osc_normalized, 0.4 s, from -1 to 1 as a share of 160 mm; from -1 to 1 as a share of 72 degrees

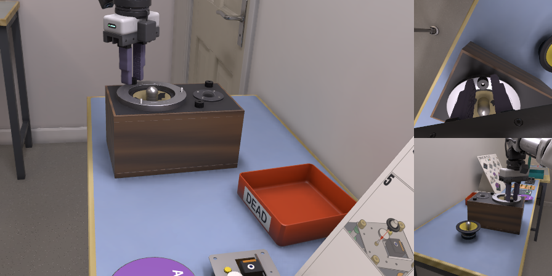R 633 -104 156, 1 0 -100, 88 48 1, 25. Base. Camera 323 -873 433, 49 75 -44, 86 -51 8

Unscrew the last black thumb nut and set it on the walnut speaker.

[0.000, 0.000, -0.001, 0.002, -0.002, -0.708, 0.54, 0.000, 0.000, 0.000]
